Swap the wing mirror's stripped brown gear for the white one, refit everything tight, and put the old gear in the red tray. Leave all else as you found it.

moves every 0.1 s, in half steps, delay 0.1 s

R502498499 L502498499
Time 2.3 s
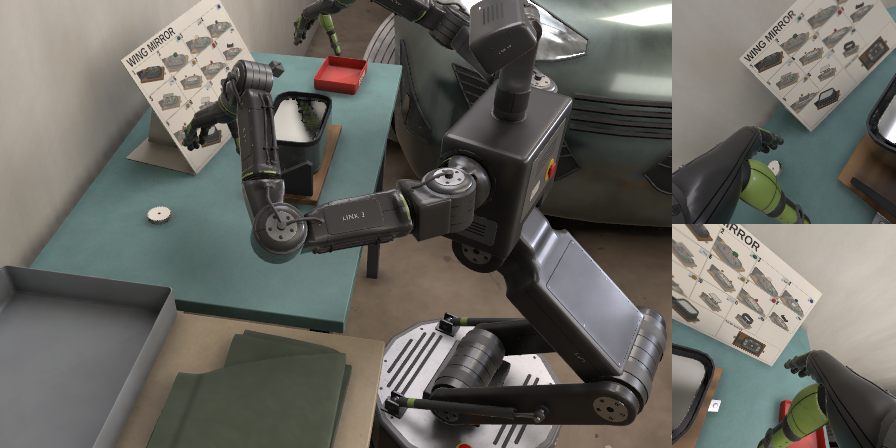C539 R488697662499600500415499552096t515488623i521606624m504606625r487607622l472604602e572689671 L441707559500600499585499448096t515512623i521394624m504394625r487393622l472396602e476700485

R502494499 L502494499
R503486501e500488500 L503486501e501488502
R503476501e500478500 L503474501e500476500
R503464501e500468500 L503464501e500466500
R504456498e497460499 L502456499e499462503
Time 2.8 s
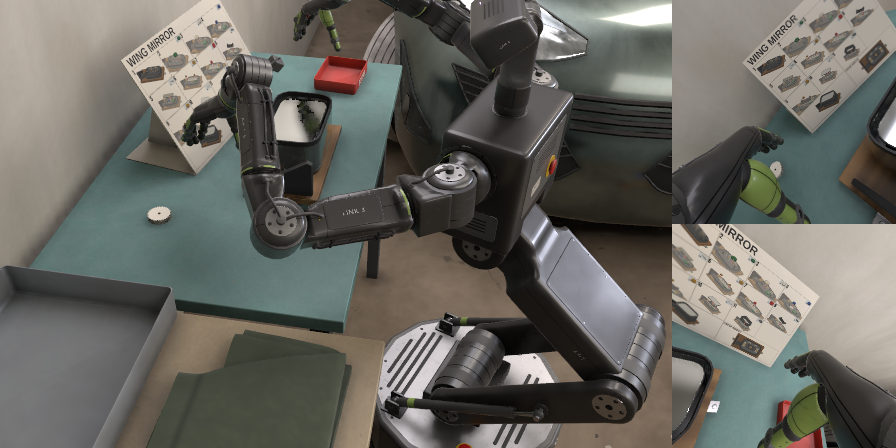C539 R488693662499600500415499553096t515488623i521606624m504606625r487607622l472604602e572686671 L441703559500600499585499448096t515512623i521394624m504394625r487393622l472396602e476697485

R502446499e497452499 L502444499e498454505
R502446499e497450499 L502444499e500452504
R502452499e500454500 L503452501e500454500
R504452500e500454500 L504454500e500454500
R503454501e500456500 L504452498e500456500
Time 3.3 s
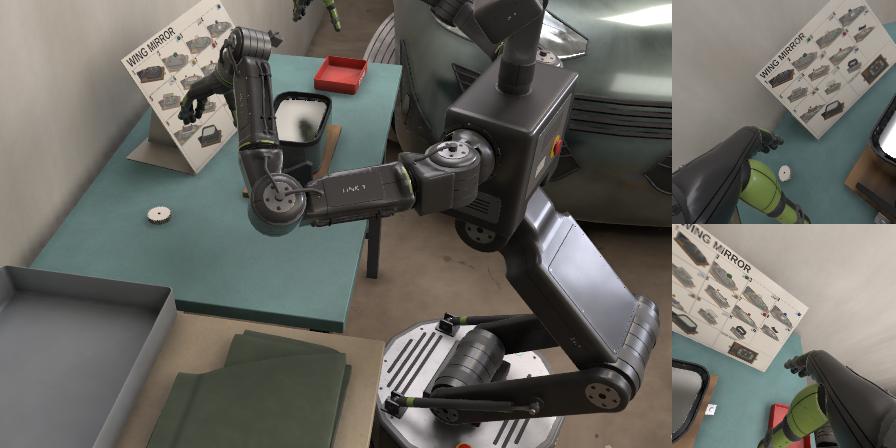C539 R488680662499600500415499552096t515488623i521606624m504606625r487607622l472604602e571673671 L441690559500600499585499448096t515512623i521394624m504394625r487393622l472396602e476685485

R503454501e500456500 L502452499e500456500
R502456499e500458500 L503456501e500456500
R504452498e499456498 L503452501e499456503
R504458498e497462499 L502458499e499462503
R504460500e498464501 L504460498e500464500
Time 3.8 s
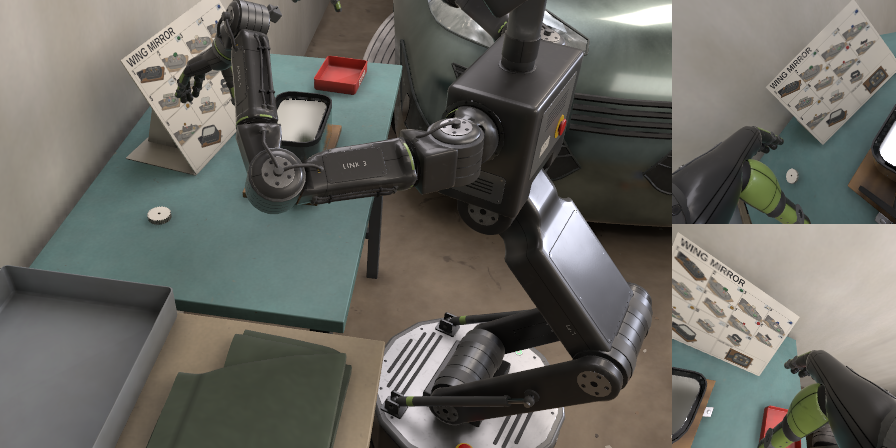C539 R488668662499600500415499553096t515488623i521606624m504606625r487607622l472604602e571661671 L441678559500600499586499448096t515512623i521394624m504394625r487393622l472396602e476673485

R502456499e500458500 L503456501e500458500
R503456501e500458500 L503456501e500458500
R503456501e497460499 L502456499e498458501
R503454501e499456498 L504454498e498456501
R502462499e500462500 L504460498e499464503
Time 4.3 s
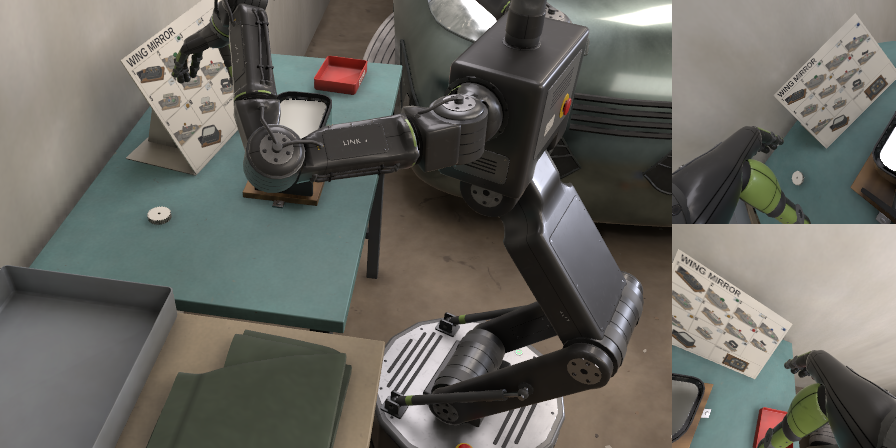C539 R488656662499600500415500552096t515488623i521606624m504606625r487607622l472604602e571650671 L441667559500600499585499448096t515512623i521394624m504394625r487393622l472396602e476662485

R504466498e501466502 L504464500e500466500
R504470498e501468502 L503470501e501464497
R503478501e501478502 L502478499e501476497
hold
L503496501
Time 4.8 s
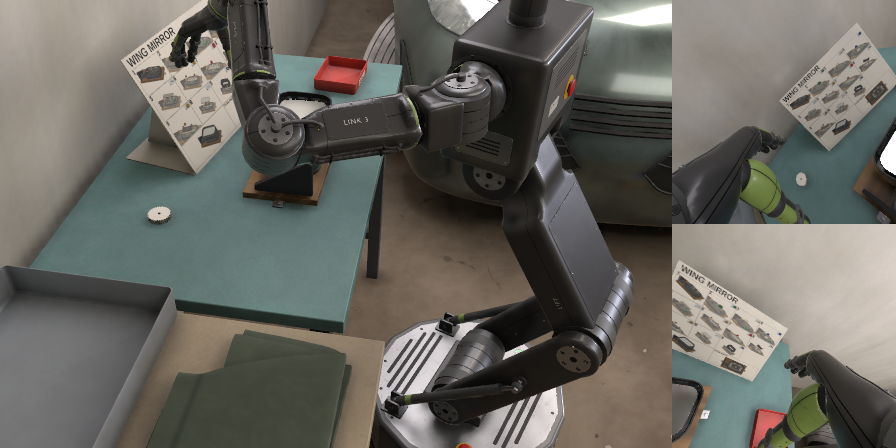C539 R488649662499600500415499552096t515488623i521606624m504606625r487607622l472604602e572641671 L441659559500600499585499448096t515512623i521394624m504394625r487393622l472396602e476652484

hold
hold
hold
B500500501
B500499507
B500497518
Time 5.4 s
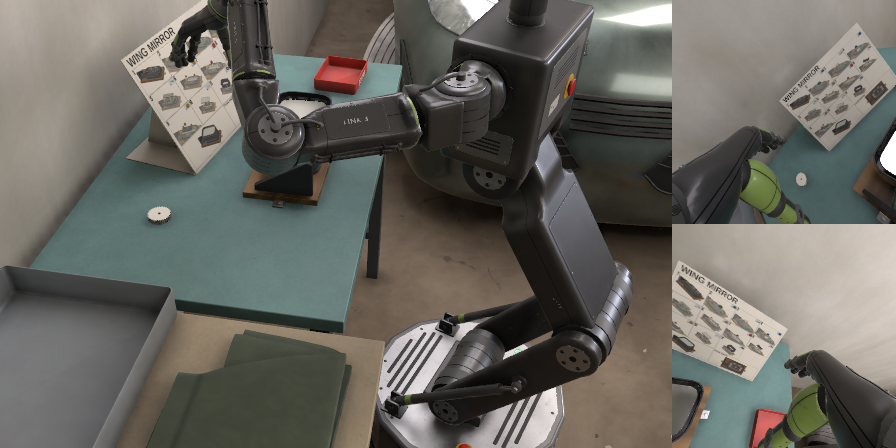C539 R488649662499600500415499552096t515488623i521606624m504606625r487607622l472604602e572641671 L441659559500600499586499448096t515512623i521394624m504394625r487393622l472396602e476652484

B501495532
B501493544
B501491555
B501489564
R504496500 B502488570
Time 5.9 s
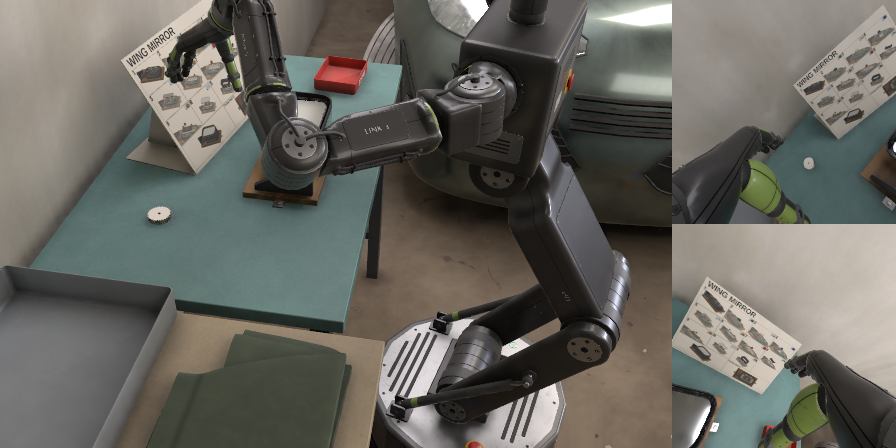C539 R475649650499600500409500541096t515488623i521606624m504606625r487607622l472604602e557641671 L442659542501600499592499460096t515512623i521394624m504394625r487393622l472396602e487652473

B502488574
B502488576
B501488576
B501489572
B502490566
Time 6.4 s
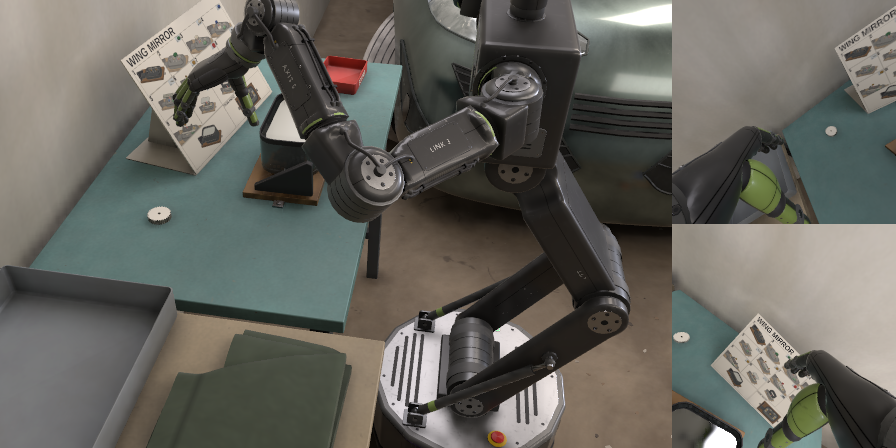C539 R453649618500600499401500511096t515488623i521606624m504606625r487607622l472604602e522641661 L454659505501600500599499489096t515512623i521394624m504394625r487393622l472396602e520652451

B502491558
B501492548
B500494536
B500496523
B500498510
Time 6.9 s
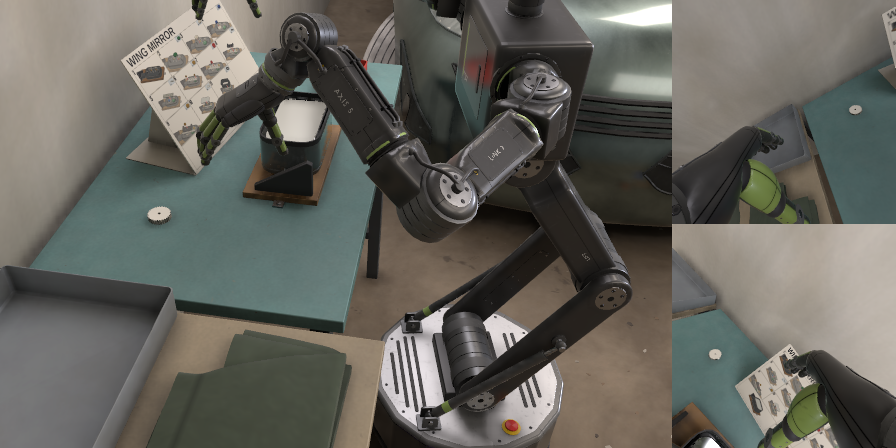C539 R445649597500600499400500494096t515488623i521606624m504606625r487607622l472604602e508641653 L465659486501600500600499507096t515512623i521394624m504394625r487393622l472396602e537652445

hold
hold
hold
hold
hold
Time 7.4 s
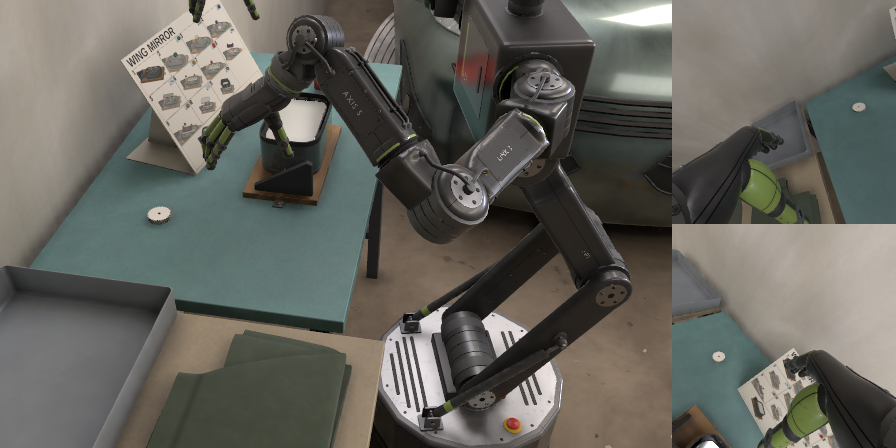C539 R444649595500600499400499492096t515488623i521606624m504606625r487607622l472604602e506641652 L467659484501600500600499508096t515512623i521394624m504394625r487393622l472396602e539652445

hold
Ri501500500r500494501l500499500
Ri502500500m501500500r500467498l502482507
Rm502500500r502438474l505451500
Ri502500500m502500500r502445453l507438474
Rr503469452l505456455
Rl503484459
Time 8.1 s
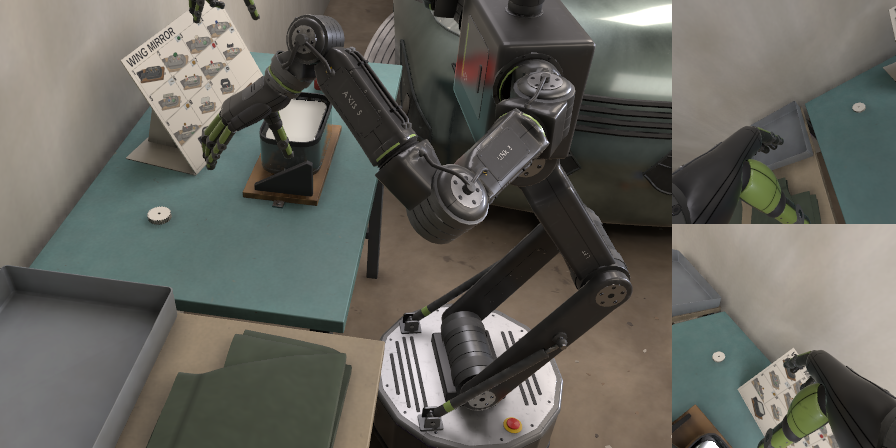C539 R444649595500600499400499492096t515488623i523605624m506606625r489546598l476555602e506641652 L467659484501600500600499508096t515512623i521394624m504394625r487393622l472396602e539652445

Rr500499491
hold
R506504504t500510501i500486501m500489500r500501496l500500497 L505492498
R510520509500504500500t500512501i500485501m500488500 L514482487
R518538516500506500500t500513501i500487500m500488500 L522468475
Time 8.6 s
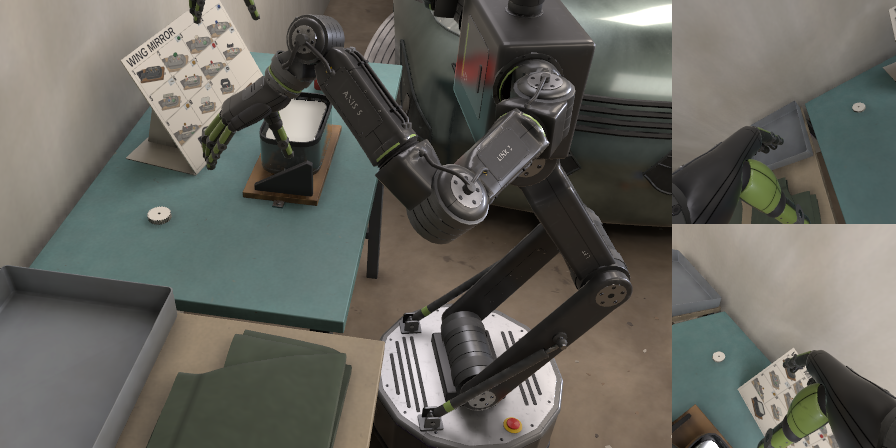C539 R444649595499600499400499492096t515490624i524602625m506604625r490540569l479539561e506641653 L467659484501600500600499508096t515512623i521394624m504394625r487393622l472396602e539652445

R526556524500508500500t500512500i500489500m500488500 L529460466
R533572529500510500500t500513500i500488500m500488500 L531456462
R534580533500512500500t500512500i500488500m500488500 L531452462
R534584533500514500500t500511500i500488500m500488500 L531452462
R536586532501514497500t500510500i500489500m500488500 L531454462
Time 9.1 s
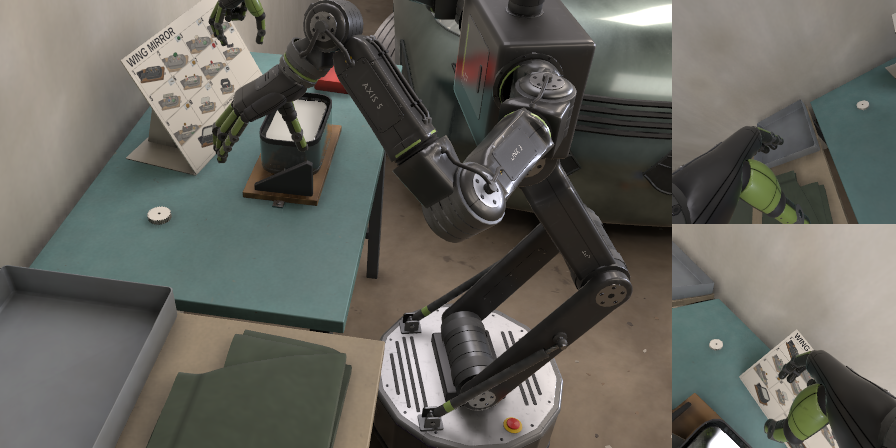C539 R451666601499600499400499501056t515511624i524579625m506583625r490540567l478539559e511651663 L474649475501600500600500508096t515512623i521394624m504394625r487393622l472396602e544649442

R536584532501512497500t500510500i500495500m500489500 L531454462
R534582533500512500500t500508500i500496500m500495500 L531454462
R533580531500512500500t500503500m500496500 L530456463e523470492
R529572526500510500500t500499500i500499500m500499500 L527460468e525472491
R520564520500508500500t500505499i499496499m500495499r500500499 L523466472e517478495
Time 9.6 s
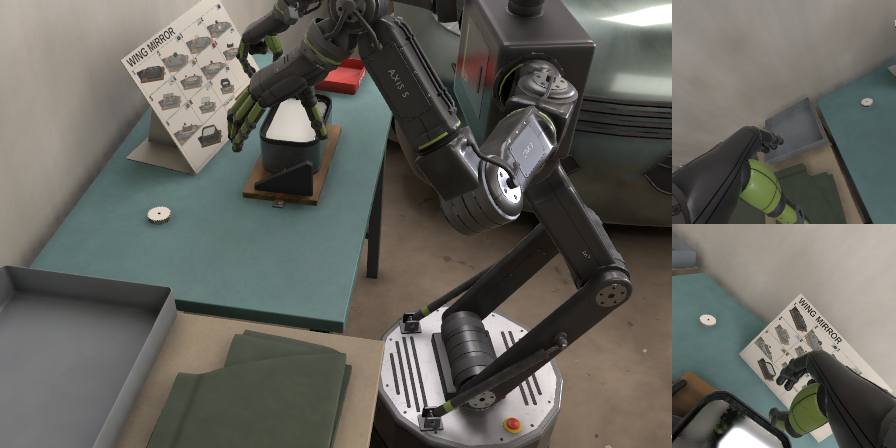C539 R460689610499600500401499513031t515524624i524569626m506570625r490540567l478539559e520661673 L481637464501600500600499508096t515512623i521394624m504394625r487393622l472396602e550643439

R506552515500506500500t500502500i500499500m500499500 L516474482
R498544510t500506499i500497499m500497499 L510486487
R496528506t500499500i500502500m500502500 L507492495
R497516503t500499500
R499506503
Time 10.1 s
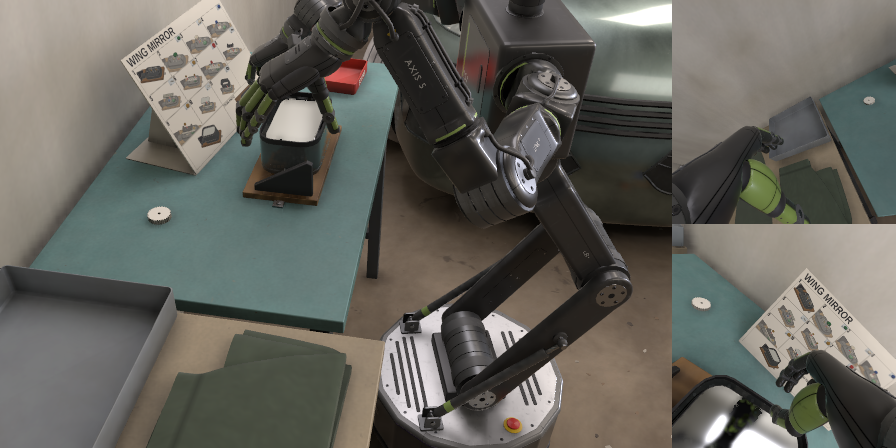C539 R461703613500600500402500517024t515527624i524566625m506567625r490540566l478539559e524666676 L485632459501600500600499508096t515512623i521394624m504394625r487393622l472396602e552640438

R501502502
hold
hold
L501498502
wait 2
R504496500 L503496503
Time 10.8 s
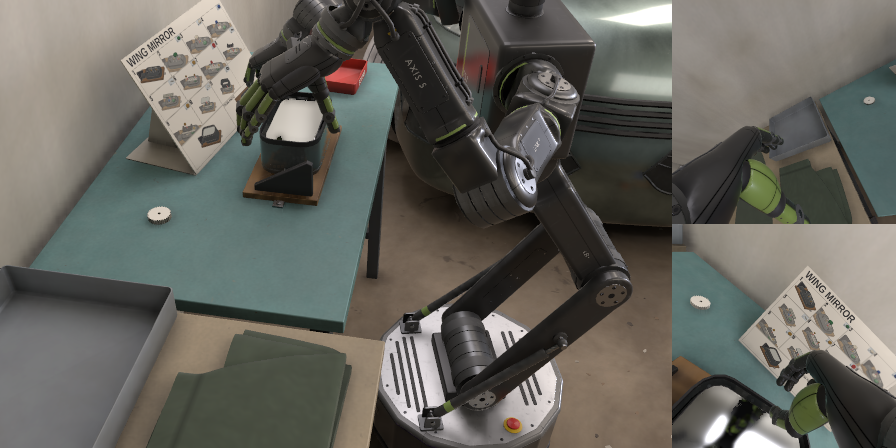C539 R461704613500600500402500517028t515526624i523568625m506569625r490540566l478539559e524667676 L485632459501600500600499508096t515512623i521394624m504394625r487393622l472396602e552640438

hold
L503496503
hold
R501498502
R501504502
R501514502
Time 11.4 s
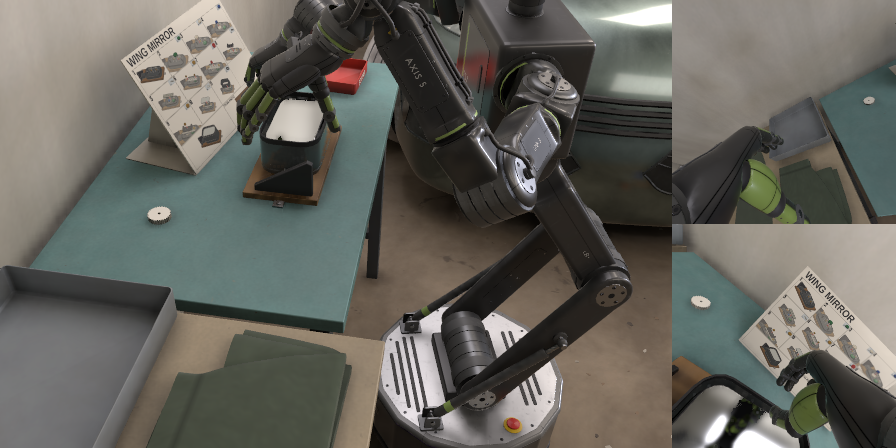C539 R461704613499600500402500517028t515525624i523568625m506569625r490540566l478539559e524667676 L485632460501600500600499508096t515512623i521394624m504394625r487393622l472396602e552640438

R500524500501502497500
R500526500
R502524499
R503520501
R503512501
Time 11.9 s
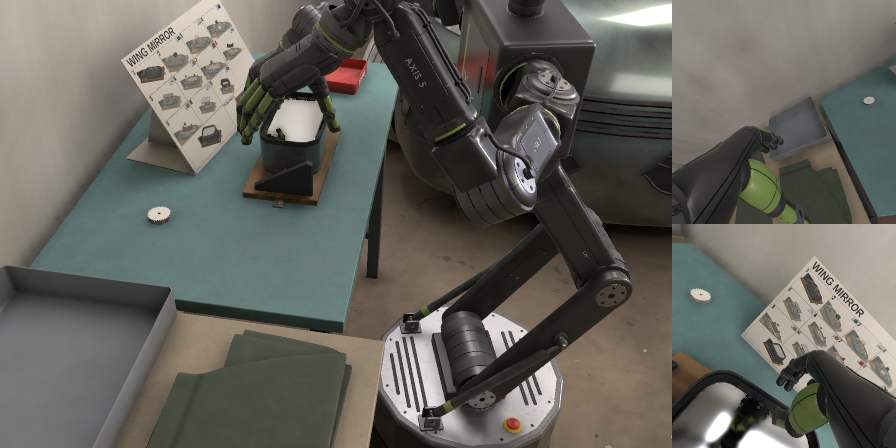C539 R461710613501600500402501518028t515525624i523568625m506569625r490540566l478539559e524669675 L485632460501600500600499508096t515512623i521394624m504394625r487393622l472396602e552640438

R501504502
hold
hold
R503498501
R503502501
R503506501
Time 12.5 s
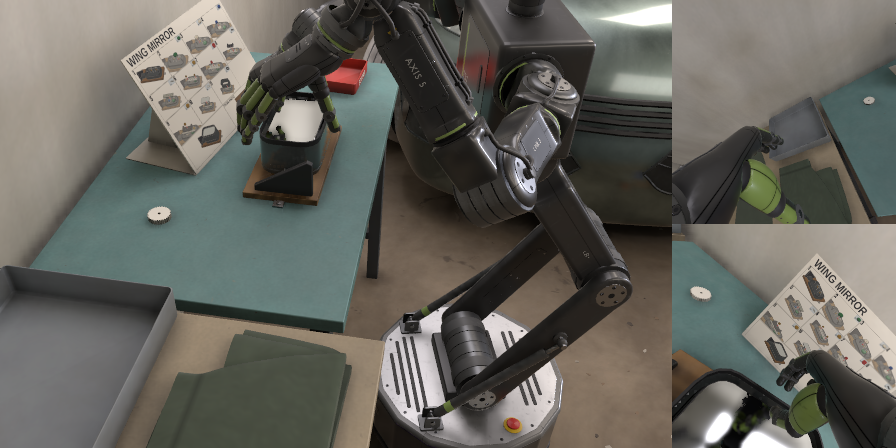C539 R461712613501600500402501518028t515525624i523568625m506569625r490540566l478539559e525670675 L485632460501600500600499508096t515512623i521394624m504394625r487393622l472396602e552640438

R501508502
R501508502
R503508501
R503508501
R503508501
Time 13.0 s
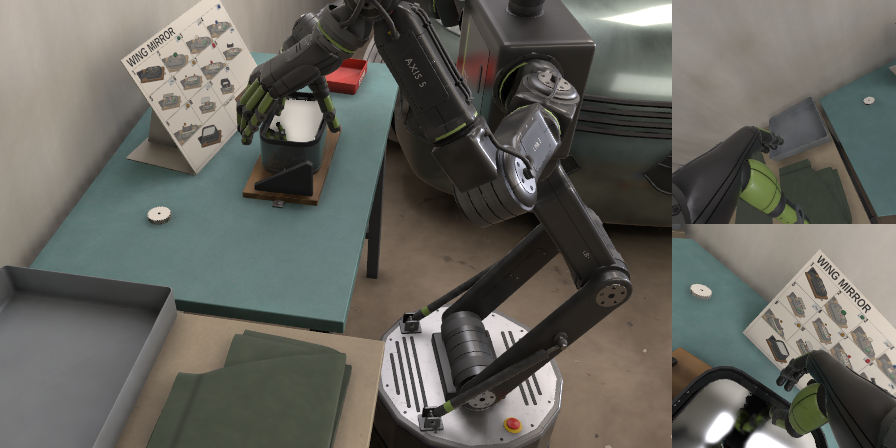C539 R460715613501600500402501518028t515525624i523568625m506569625r490540566l478539559e525671675 L485632460501600500600499508096t515512623i521394624m504394625r487393622l472396602e552640438

R503510501
R503510501
R503508501
R503498501
hold
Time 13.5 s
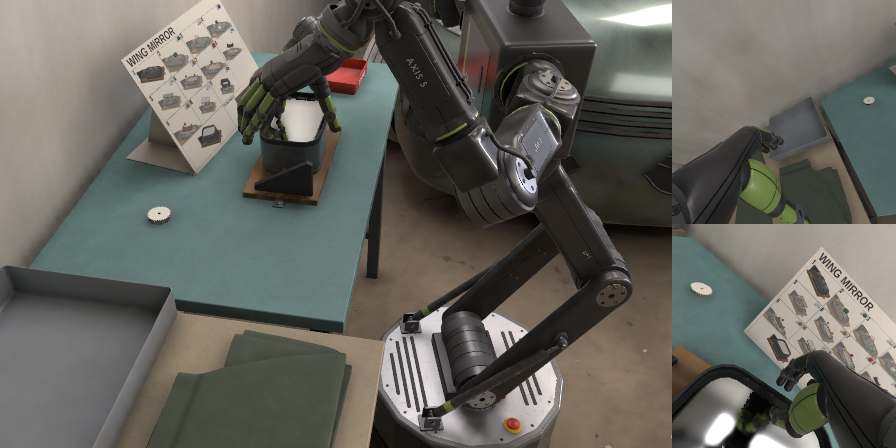C539 R461716613501600500402501518028t515526624i523568625m506569625r490540566l478539559e525671675 L486632460501600500600499508096t515512623i521394624m504394625r487393622l472396602e552640438

hold
hold
hold
hold
Rt500504500i500496500m500496500
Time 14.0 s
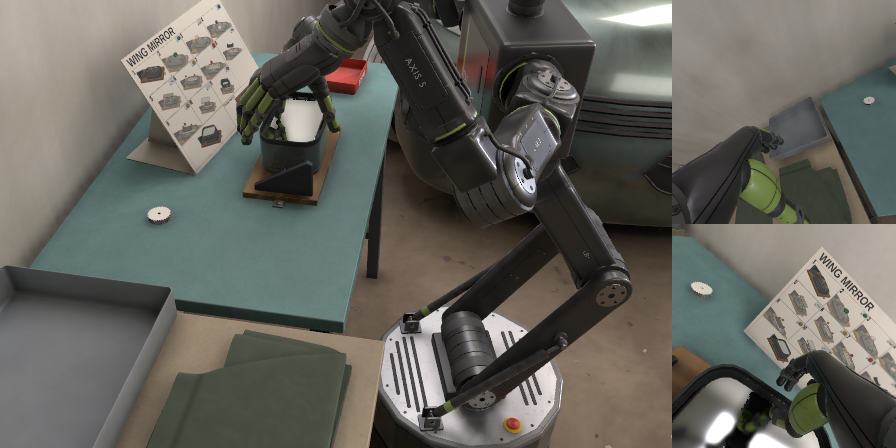C539 R461716613501600500402501518028t515525624i523568625m506569625r490540566l478539559e525671675 L485632460501600500600499508096t515512623i521394624m504394625r487393622l472396602e552640438

hold
R501498502t500504500i500496500m500496500
Rt500504500i500496500m500496500
R501498502t500504500i500496500m500496500
Rt500504500i500496500m500496500
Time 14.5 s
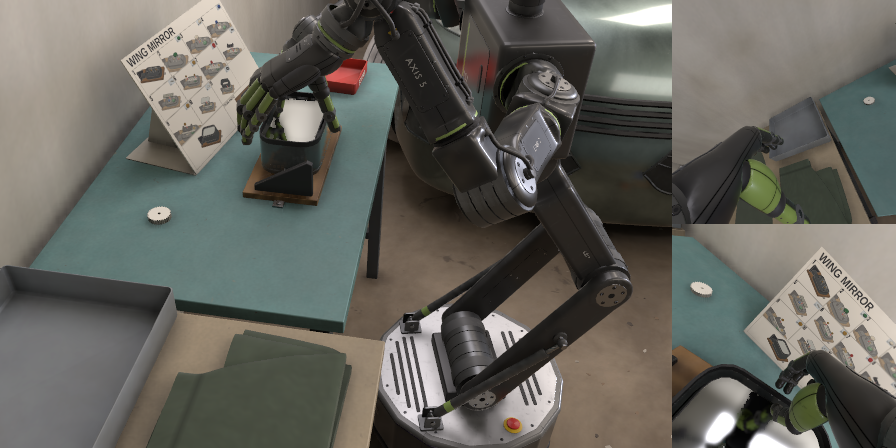C539 R461716613501600500402501518019t515529624i523563625m506563625r490540566l478539559e525671675 L485632460501600500600499508096t515512623i521394624m504394625r487393622l472396602e552640438

Rt500504500i500496500m500496500
Rt500504500i500496500m500496500
Rt500504500i500496500m500495500
Rt500505500i500496500m500495500
Rt500505500i500496500m500495500
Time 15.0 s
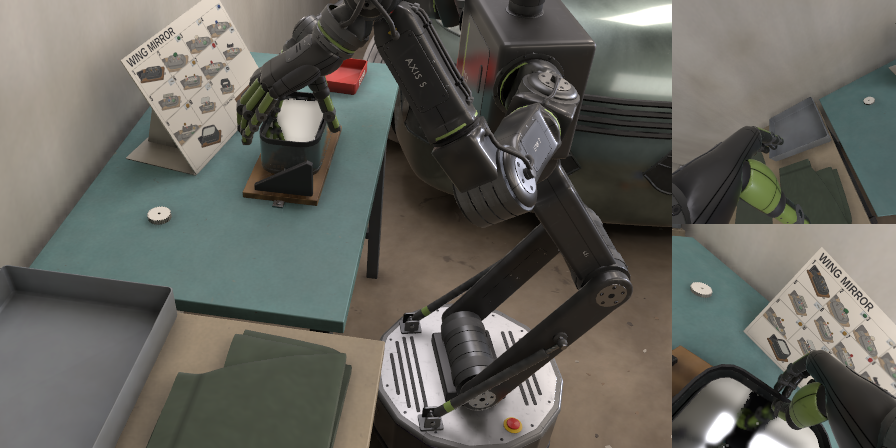C539 R461716613501600500402501518007t515535624i523557625m506557625r490540566l478539559e525671675 L485632460501600500600499508096t515512623i521394624m504394625r487393622l472396602e552640438

Rt500505500i500495500m501500500
Rt500505500i500501500m500501500
Ri500499500m500499500
Rt502518493i498490496m499489496r500500499l501501499
Rt505534481i495479491m498481489r500500497l501501498
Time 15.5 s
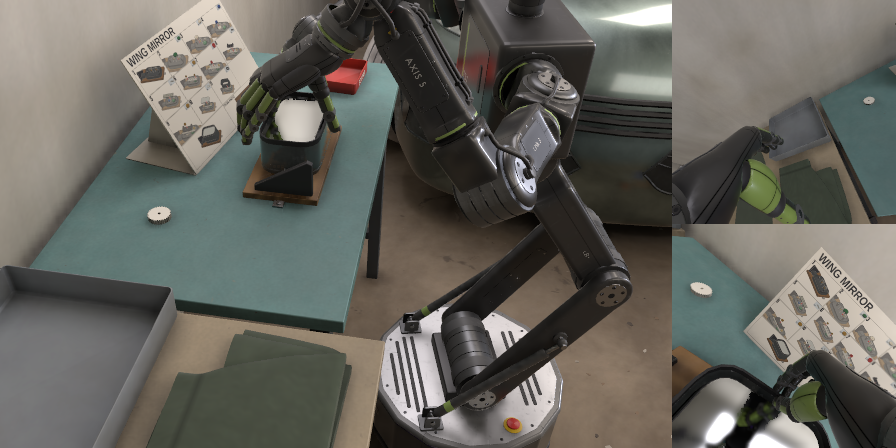C539 R461716613501600500402501518001t515540625i524556626m506556626r490540566l478539559e525671675 L485632460501600500600499508096t515512623i521394624m504394625r487393622l472396602e552640438

Rt507544469i493473485m498475483l501501497
Ri493475486m497476484r500500497
Rt507544469i491475486r500500497l501500498
Rt507544470l500500498
Rr500500497l500500498
hold
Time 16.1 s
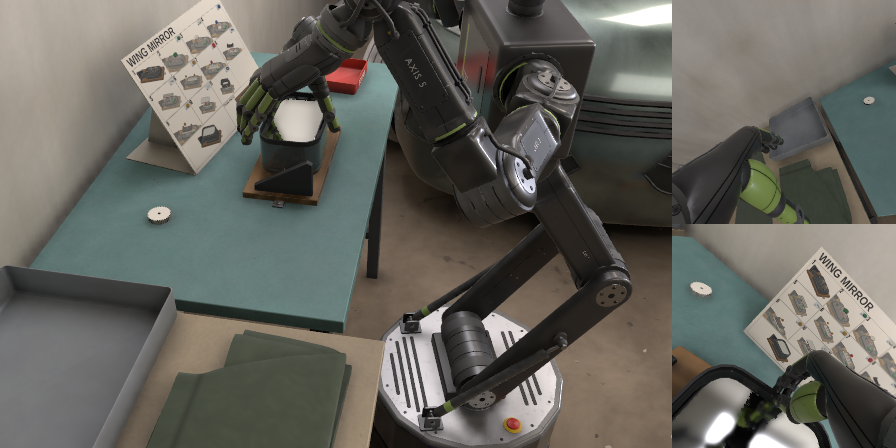C539 R460716613501600500402500518000t515542624i524553625m507554625r490540561l479540555e525671675 L485632460501600500600499508096t515512623i521394624m504394625r487393622l472396602e552640438

Rr500501497l500501498
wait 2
R503494501r500501498l500501498
R503490501
R503488501
R503484501i493474486r500501499
